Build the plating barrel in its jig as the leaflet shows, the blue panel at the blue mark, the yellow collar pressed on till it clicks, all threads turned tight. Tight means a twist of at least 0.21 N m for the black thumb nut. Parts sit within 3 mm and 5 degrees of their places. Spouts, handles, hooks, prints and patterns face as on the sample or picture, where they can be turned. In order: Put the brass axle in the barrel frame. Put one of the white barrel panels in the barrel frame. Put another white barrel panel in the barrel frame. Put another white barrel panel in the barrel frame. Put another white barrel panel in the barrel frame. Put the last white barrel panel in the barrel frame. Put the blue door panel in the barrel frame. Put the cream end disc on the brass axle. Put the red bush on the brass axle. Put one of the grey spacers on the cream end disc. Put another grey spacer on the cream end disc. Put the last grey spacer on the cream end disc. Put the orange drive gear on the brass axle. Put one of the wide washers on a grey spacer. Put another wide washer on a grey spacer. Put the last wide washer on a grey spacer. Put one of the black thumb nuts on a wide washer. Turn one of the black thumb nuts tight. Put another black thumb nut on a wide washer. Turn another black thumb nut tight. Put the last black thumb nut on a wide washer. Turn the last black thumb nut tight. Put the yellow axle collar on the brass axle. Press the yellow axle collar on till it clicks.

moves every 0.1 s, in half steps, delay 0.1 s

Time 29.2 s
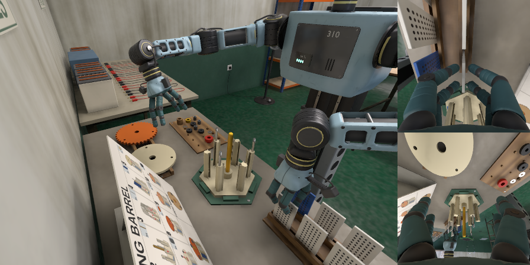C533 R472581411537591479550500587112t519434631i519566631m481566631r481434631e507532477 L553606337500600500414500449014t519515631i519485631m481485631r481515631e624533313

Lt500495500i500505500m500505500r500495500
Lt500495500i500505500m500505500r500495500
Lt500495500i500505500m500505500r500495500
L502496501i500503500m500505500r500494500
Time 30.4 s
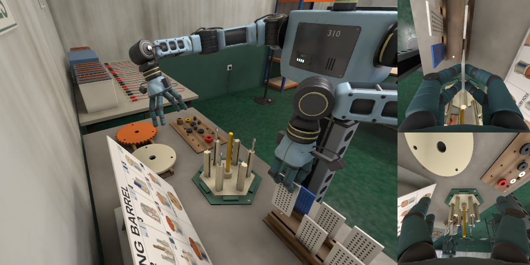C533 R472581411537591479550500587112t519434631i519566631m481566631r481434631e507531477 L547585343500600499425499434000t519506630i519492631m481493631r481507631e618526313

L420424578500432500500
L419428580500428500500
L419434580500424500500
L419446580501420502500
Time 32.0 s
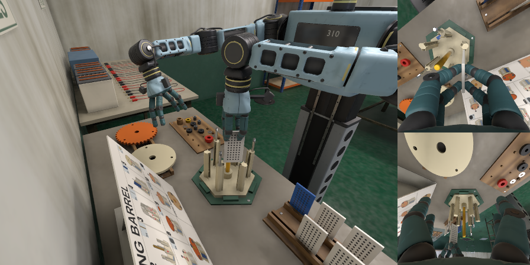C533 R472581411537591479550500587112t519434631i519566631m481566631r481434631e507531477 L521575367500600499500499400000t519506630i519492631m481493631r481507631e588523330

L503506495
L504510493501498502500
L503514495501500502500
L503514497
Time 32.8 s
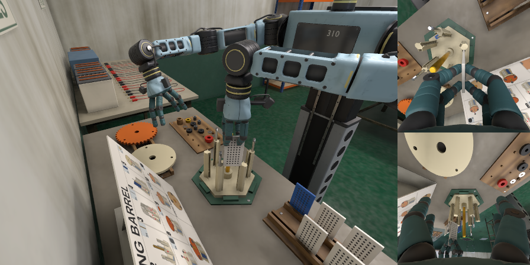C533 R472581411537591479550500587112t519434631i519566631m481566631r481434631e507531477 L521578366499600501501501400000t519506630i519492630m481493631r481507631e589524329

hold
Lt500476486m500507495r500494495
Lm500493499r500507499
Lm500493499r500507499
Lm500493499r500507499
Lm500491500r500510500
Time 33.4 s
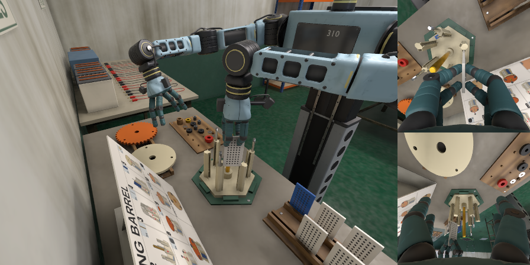C533 R472581411537591479550500587112t519434631i519566631m481566631r481434631e507531477 L521578366499600501501501400000t519507630i519493630m481488630r481512630e589524329

Lm500490501r500509501
hold
hold
hold
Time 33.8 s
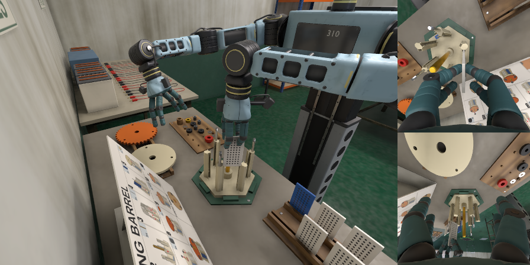C533 R472581411537591479550500587112t519434631i519566631m481566631r481434631e507531477 L521578366499600501501501400000t519507630i519493630m481478630r481521630e589524329

L502514499
L502530499
L502554499
L504570501
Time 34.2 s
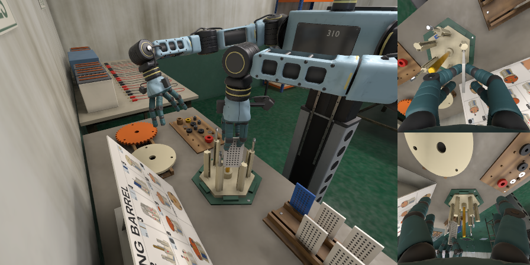C533 R472581411537591479550500587112t519434631i519566631m481566631r481434631e507531477 L521581366499600501501501400000t519507630i519493630m481477630r481522631e589526329

L504582501
L504586501
L504578499
L502568501
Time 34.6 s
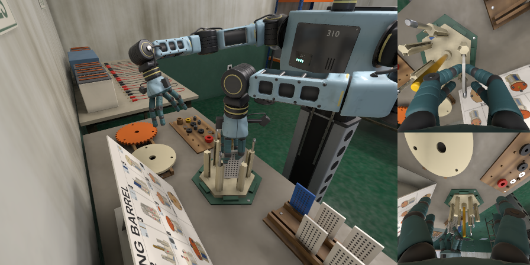C533 R472581411537591479550500587112t519434631i519566631m481566631r481434631e507531477 L521594366499600501501501400000t519507630i519493630m481477631r481522631e589532330

L502552499
L502538499
L502522499
hold
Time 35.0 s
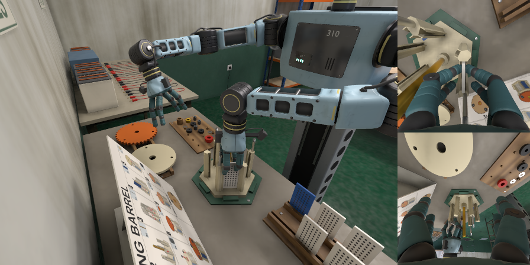C533 R472581411537591479550500587112t519434631i519566631m481566631r481434631e507531477 L521603366499600501501501400000t519507630i519493630m481477631r481522631e589536331

hold
L504500499
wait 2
Lt500506500i500506495m500508501r500494501
Lt500515500i500493499
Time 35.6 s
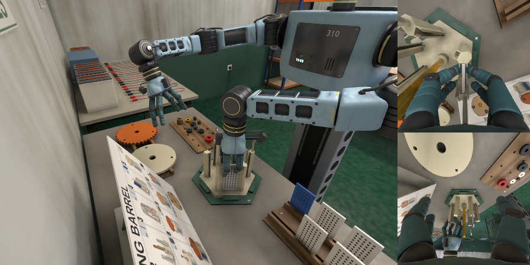C533 R472581411537591479550500587112t519434631i519566631m481566631r481434631e507531477 L521604366499600501501501400000t518507630i519493630m481477631r481522631e589536331

L502500499t500514498r500494500
Lt500515499i500493499m500503500
Lt500501501i500493501
Lt500495502i500497502
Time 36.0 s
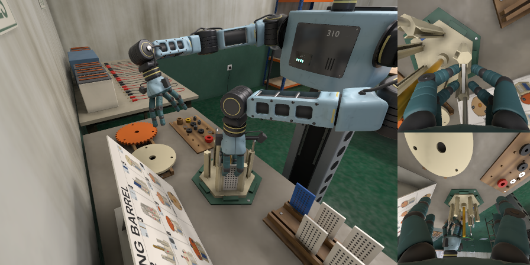C533 R472581411537591479550500587112t519434631i519566631m481566631r481434631e507531477 L521604366499600501501501400021t519523629i519486629m481484631r481516631e589536331

Li500499502
Lt500495500
hold
Li500501500
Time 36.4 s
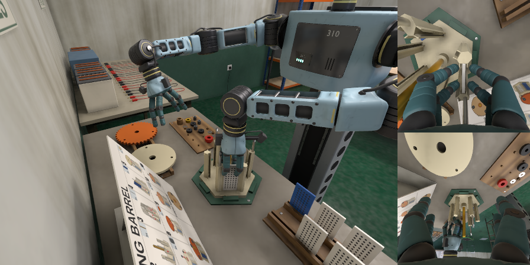C533 R472581411537591479550500587112t519434631i519566631m481566631r481434631e507531477 L521604366499600501501501400015t519515631i519485631m481484631r481515631e589536331

Lt500499500
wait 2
L502480501
L504458499
L514428487500510500500
L528410472500522500500
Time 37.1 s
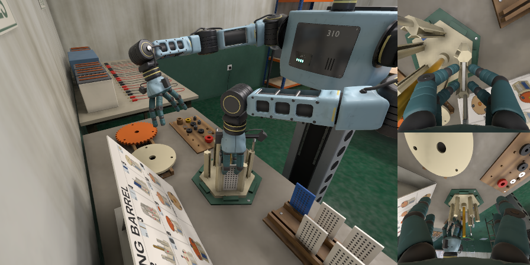C533 R472581411537591479550500587112t519434631i519566631m481566631r481434631e507531477 L521600366499600501501501400014t519515631i519485631m481484631r481515631e589533330

L553420446500538500500
L576442421500552500500e578462440
L595470403501562498500e601476435
L602486394499568498500e613482440
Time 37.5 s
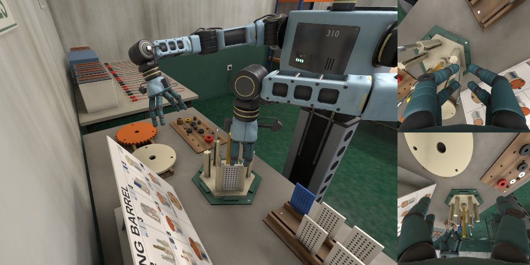C533 R472581411537591479550500587112t519434631i519566631m481566631r481434631e507531477 L529588357498600501479500402014t519515631i519485631m481484631r481515631e601527320

L604492393499570498500
L604496393499572498500
L604498395499572498500
L601504396499570498500
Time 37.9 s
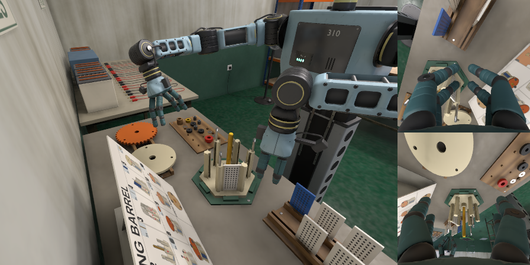C533 R472581411537591479550500587112t519434631i519566631m481566631r481434631e507531477 L548587337499600501439500421014t519515631i519485631m481484631r481515631e621526312

L595520403498564499500
L584538414498558499500
L559550441498540499500
L533550469499524498500
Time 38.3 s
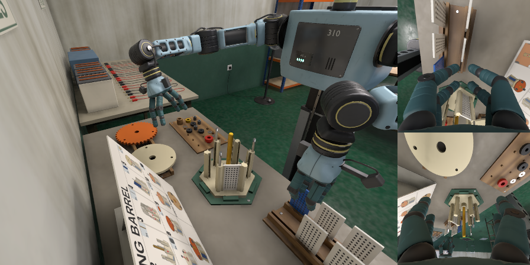C533 R472581411537591479550500587112t519434631i519566631m481566631r481434631e507531477 L561591323499600501417500444014t519515631i519485631m481484631r481515631e637526311

L513534491
L504518499
R501498502
hold
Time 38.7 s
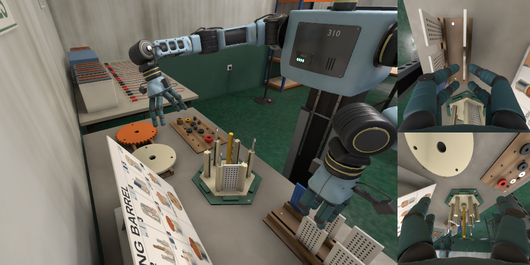C533 R472581411537591479550500587112t519434631i519566631m481566631r481434631e507531477 L563596321500600500414500449014t519515631i519485631m481484631r481515631e638527311

hold
hold
hold
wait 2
L499498504
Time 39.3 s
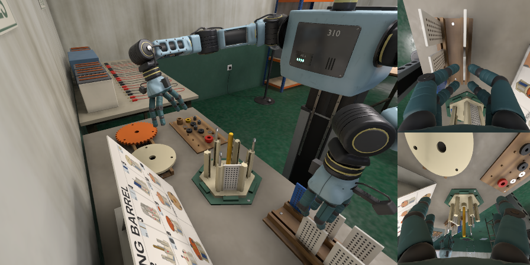C533 R472581411537591479550500587112t519434631i519566631m481566631r481434631e507531477 L563596321500600500414500449014t519515631i519485631m481484631r481515631e638527311

hold
hold
hold
hold
L501510502
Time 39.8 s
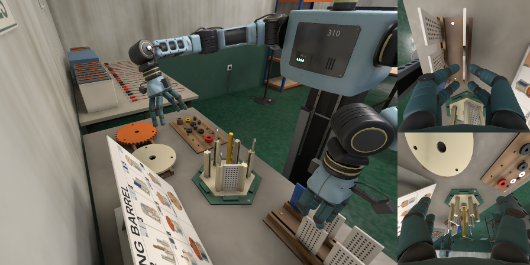C533 R472581411537591479550500587112t519434631i519566631m481566631r481434631e507531477 L563596321500600500414500449014t519515631i519485631m481484631r481515631e638527311

L499522502499500502500
L499536502
L499542502
L501542502
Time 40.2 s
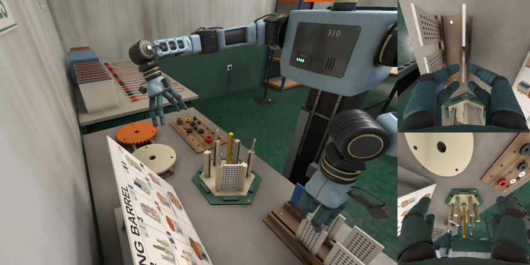C533 R472581411537591479550500587112t519434631i519566631m481566631r481434631e507531477 L563601321500600500414500449014t519515631i519485631m481484631r481515631e637529311

L502534501
L502522501
hold
L501502502
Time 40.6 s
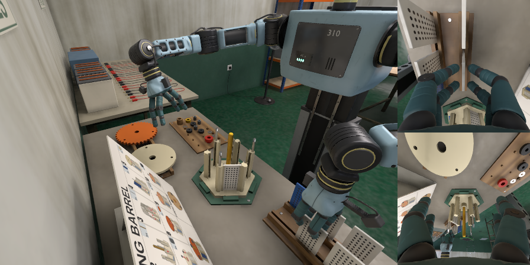C533 R472581411537591479550500587112t519434631i519566631m481566631r481434631e507531477 L563606321500600500414500449014t519515631i519485631m481484631r481515631e636530311

hold
hold
L501498502500502500500t500496500i500504500m500506500r500495500
hold
Lt500496500i500504500m500506500
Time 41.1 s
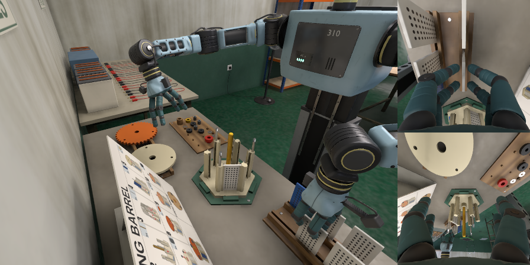C533 R472581411537591479550500587112t519434631i519566631m481566631r481434631e507531477 L563606321500600500413500450009t518512631i519487631m481488631r481512631e636530311

Lt500496500i500505500m500506500r500495500
L502500501t500496500m500506500r500495500
L502496501500498500500t500496500i500505500m500503499r500498500
L502480501t500496498i500507497m500509496r500492497
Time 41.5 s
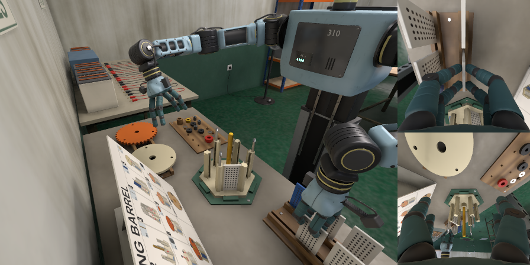C533 R472581411537591479550500587112t519434631i519566631m481566631r481434631e507531477 L563606321500600500414500450002t518509631i519491632m481491632r481510632e636530311

L501458502t500485492i500524487m500526485r500475486
L497424505t500475484i500536473m500538471r500463472e505476497
L490398514t500473481i500539467m500541465r500460466e495464497
L468390535t500474482i500538468r500460467e466466497
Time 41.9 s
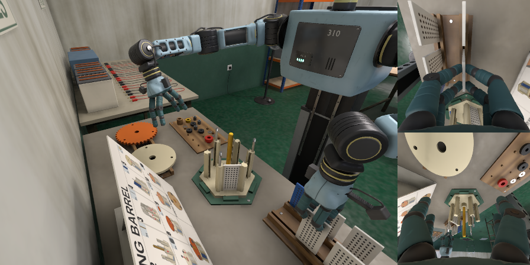C533 R472581411537591479550500587112t519434631i519566631m481566631r481434631e507531477 L562596322499600500414499449000t519507630i519493630m481494631r481508631e637527311

L446396558
L424412577
L413424587
L409434594
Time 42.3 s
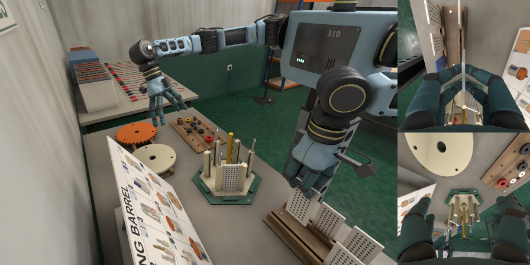C533 R472581411537591479550500587112t519434631i519566631m481566631r481434631e507531477 L551580332500600500414500449000t519507629i519493630m481494631r481508631e625523311

L409438596
L409440596
L409440596
L409440596
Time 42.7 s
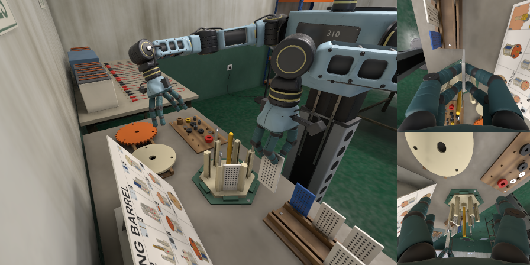C533 R472581411537591479550500587112t519434631i519566631m481566631r481434631e507531477 L534569350500600500414500449000t519507629i519493630m481494631r481508631e606520317

L408440598
L409440596
L409446596
L409464596
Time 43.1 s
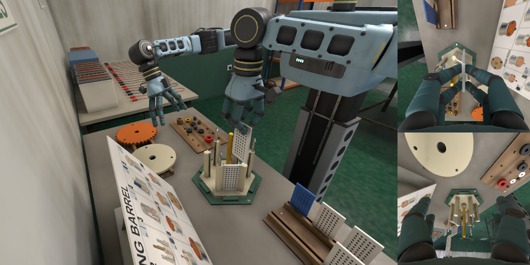C533 R472581411537591479550500587112t519434631i519566631m481566631r481434631e507531477 L520561364501600500414501449000t519507629i519493630m481494631r481508631e588515330

L415492590
L440540563t500475483
L469580533
L491590510
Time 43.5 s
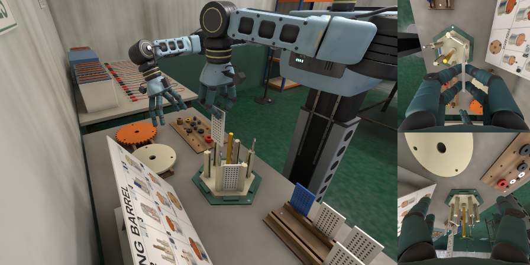C533 R472581412537591479550500587112t519434631i519566631m481566631r481434631e507531477 L509564376501600500414501449000t519507629i519493630m481494631r481508631e577516343

L501576498
L503544497
L504522499
hold
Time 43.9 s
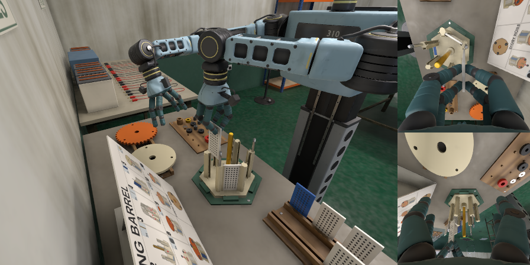C533 R472581411537591479550500587112t519434631i519566631m481566631r481434631e507531477 L508574376500600500414500449000t519507629i519493630m481494631r481508631e577520342

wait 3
L502498499
L502498499
Lt500475484
hold
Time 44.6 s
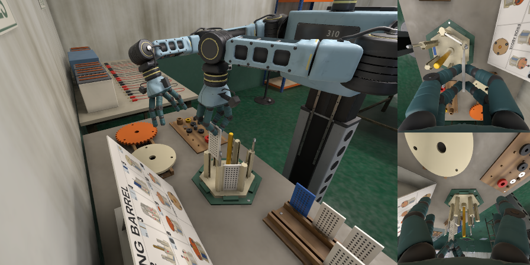C533 R472581411537591479550500587112t519434631i519566631m481566631r481434631e507531477 L508574376500600500414500449000t519507629i519493630m481494631r481508631e577521342

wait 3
L505498497
hold
hold
L504500499
hold
hold
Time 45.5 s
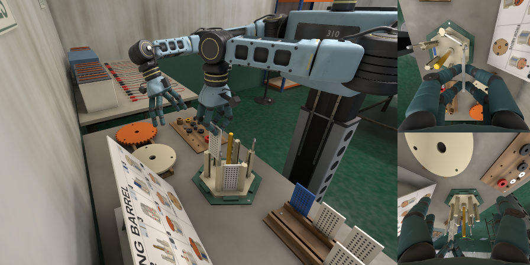C533 R472581411537591479550500587112t519434631i519566631m481566631r481434631e507531477 L508574376500600500414500449000t519507629i519493630m481494631r481508631e578521342

L502506499502504499500
L502512499504506499500
L502520499
L502520499
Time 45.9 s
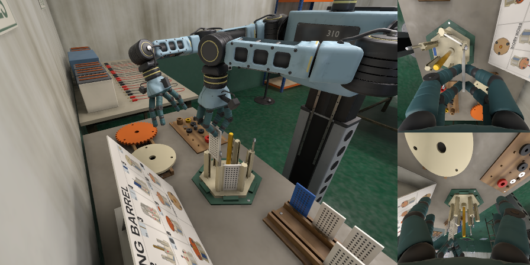C533 R472581411537591479550500587112t519434631i519566631m481566631r481434631e507531477 L508576376500600502413501451000t519507629i519493630m481494631r481508631e578522342

L502514499
hold
hold
hold
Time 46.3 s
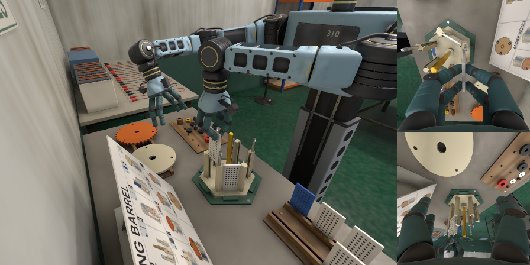C533 R472581411537591479550500587112t519434631i519566631m481566631r481434631e507531477 L508578376500600502413501452000t519507629i519493630m481494631r481508631e578523342

Lt500477487m500526482r500475483
Lm500493499r500507499
hold
Lm500493499r500507499
Lm500492499r500508499
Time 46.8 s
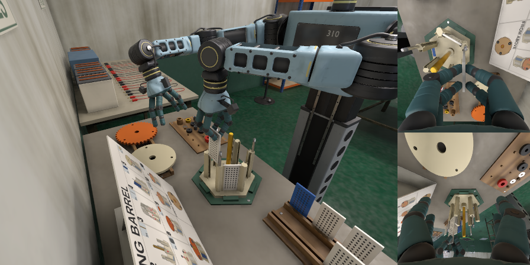C533 R472581411537591479550500587112t519434631i519566631m481566631r481434631e507531477 L508578376500600502413501452000t518507630i519493630m481488630r481513629e578523342

Lm500489501r500510501
Lm500492501
hold
hold
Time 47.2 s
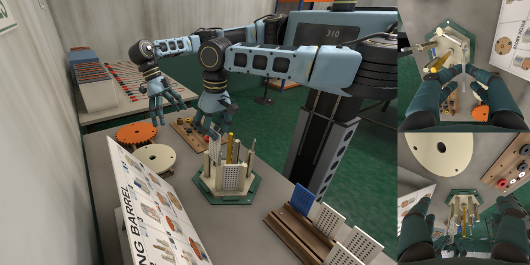C533 R472581411537591479550500587112t519434631i519566631m481566631r481434631e507531477 L508578376500600502412501452000t518507630i519493630m481479630r481522630e578523342

L504514499
L504530499
L504554499
L502570499
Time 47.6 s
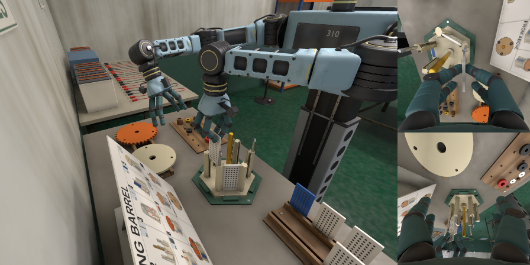C533 R472581411537591479550500587112t519434631i519566631m481566631r481434631e507531477 L508582376500600502413501452000t518507630i519493630m481479631r481523630e578524342

L502582499
L502586501
L504578501500500500500
L504568501
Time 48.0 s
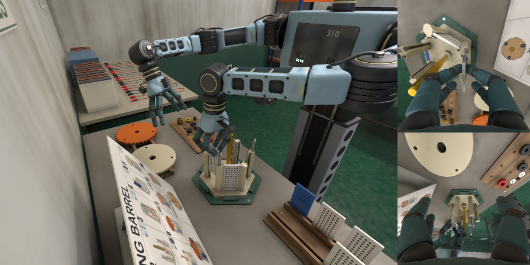C533 R472581411537591479550500587112t519434631i519566631m481566631r481434631e507531477 L508597376501600502412502452000t518507630i519493630m481479631r481523630e577531343

L504552499
L502538499
L502522499
hold
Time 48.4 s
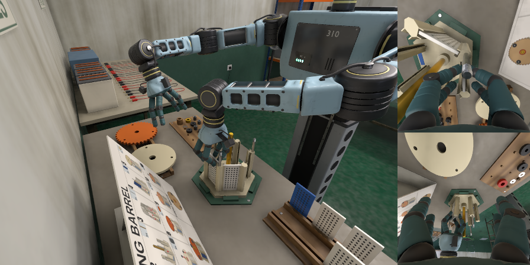C533 R472581411537591479550500587112t519434631i519566631m481566631r481434631e507531477 L508603376501600502412502452000t519507630i519493630m481479631r481523630e577534344

hold
hold
Lt500506500i500505496m500506501r500492501
Lt500514500i500493499
Lt500513498
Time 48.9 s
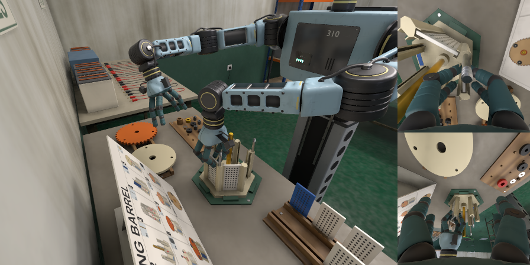C533 R472581411537591479550500587112t519434631i519566631m481566631r481434631e507531477 L508604376501600502413502452001t519510630i519493630m481481631r481520631e577535344

Lt500511499i500493499
L504498501t500499501i500493501
Lt500495502i500497502
Li500499502
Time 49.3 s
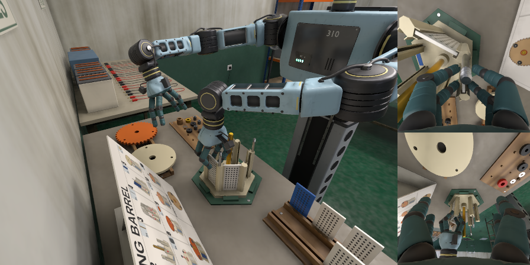C533 R472581411537591479550500587112t519434631i519566631m481566631r481434631e507531477 L508604376501600502412502452019t519520630i519485629m481484632r481515631e577535344

hold
hold
hold
L502480499
L502458499
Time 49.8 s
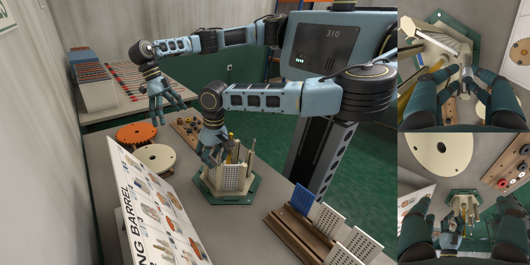C533 R472581411537591479550500587112t519434631i519566631m481566631r481434631e507531477 L508604376501600502412502452015t519515631i519484631m481485632r481515631e577534344

L502422499
L507396498
L519382490
L537388478
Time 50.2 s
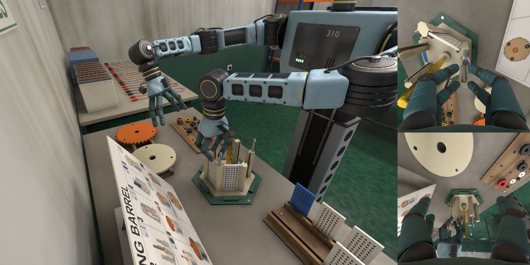C533 R472581411537591479550500587112t519434631i519566631m481566631r481434631e507531477 L508591375500600502413501452015t519515631i519484631m481485632r481515631e578528341

L567420457
L596456440
L614488426e592486408
Re500500492 L621506422498498499500e605496412
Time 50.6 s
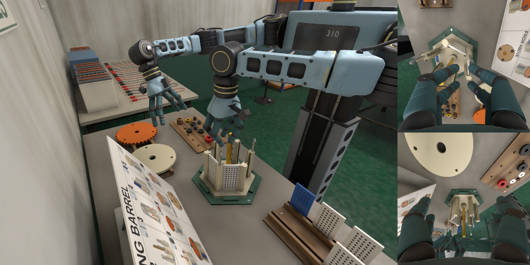C533 R472581411537591479550500587112t519434631i519566631m481566631r481434631e507531477 L519579369500600502412501452015t519515631i519484631m481485632r481515631e589523329

L624514420e613500422
L625516423
L623518422
L623518422
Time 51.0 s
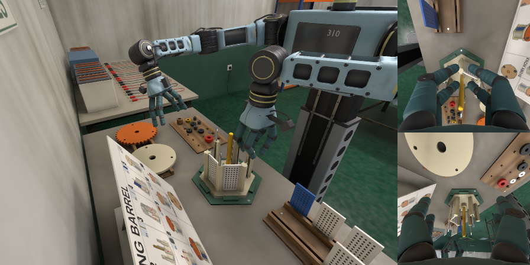C533 R472581411537591479550500587112t519434631i519566631m481566631r481434631e507531477 L538580355499600501413499451015t519515631i519484631m481485632r481515631e609523316

L623518422
L623518422499498498500
L623522422
L621528424
